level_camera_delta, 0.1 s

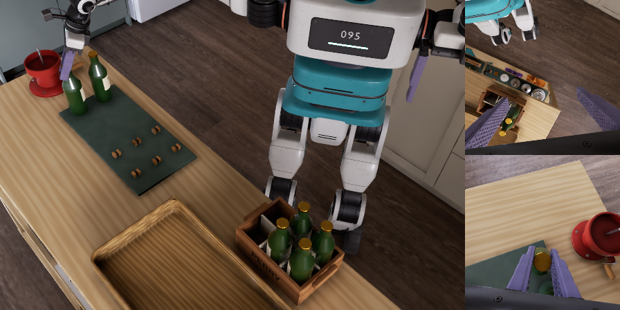R -522 966 1182, -41 91 -10, -25 0 97, 29. L 438 680 744, 0 100 0, 97 0 -24, 128. Base. Camera 1140, 0 75 66, 100 0 0

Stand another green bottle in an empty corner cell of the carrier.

R500489500500500500471 L500500500 B500500500
